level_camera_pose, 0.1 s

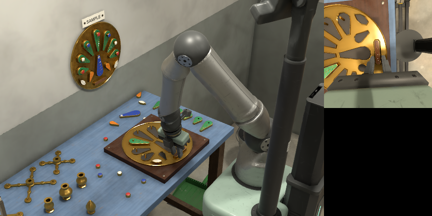R 58 1081 1325, 15 97 20, 80 0 -60, 20. Camera 1124, 0 55 83, 100 0 0
R514770581515597520580500440020

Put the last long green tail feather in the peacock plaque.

R514769581515597520580500440029
